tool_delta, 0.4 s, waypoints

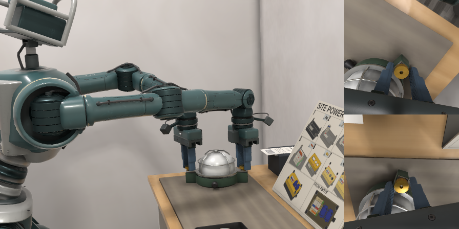R 198 481 1701, 0 100 0, 40 0 -92, 31. L 29 481 1726, 1 100 0, -42 0 91, 31. Base. Camera 545, -1 18 98, 100 5 0

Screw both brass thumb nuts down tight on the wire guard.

R501501500500500536484 L500501500500500536484
